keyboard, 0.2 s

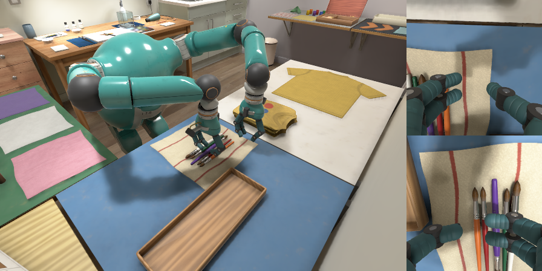R 12 513 557, 1 100 1, -71 0 70, 24, tips 0 -22 130, 12 19 130, -12 20 131. L 161 516 643, -1 100 0, 71 1 -70, 30, tips 0 24 145, 12 -23 146, -12 -23 146. Base. Camera 576, -1 63 78, 100 1 0

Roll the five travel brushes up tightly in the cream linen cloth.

R> d2 f1 s39
